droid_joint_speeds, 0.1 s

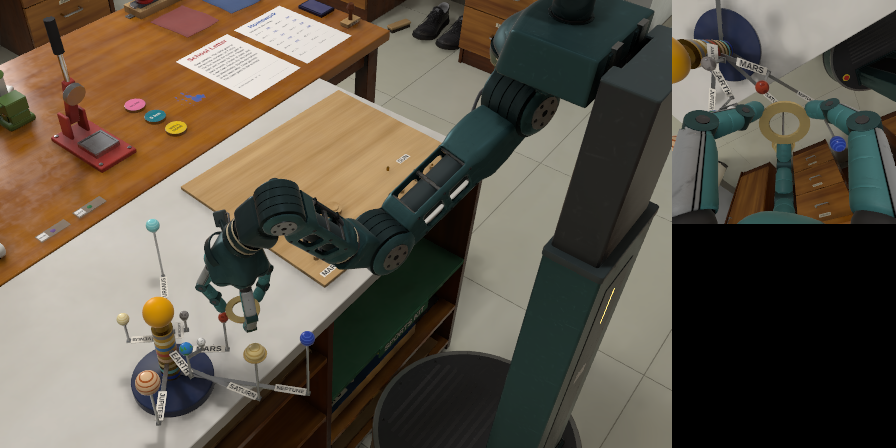R joints -76 54 86 -29 -108 -152, 256 511 229, 0 -1 -100, -86 -51 0, 51, tips 0 -33 152, 30 17 152, -30 17 152. Torso joints 595. Base. Camera -352 1035 1167, 45 -57 -69, -77 -64 2

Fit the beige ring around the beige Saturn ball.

[-0.28, 0.21, -0.30, 0.00, 0.08, 0.07, 0.76, 0.000, 0.000, 0.000, 0.000, 0.000, 0.000, 0.000, 0.000, 0.000, 0.000, 0.000, 0.000, 0.00]
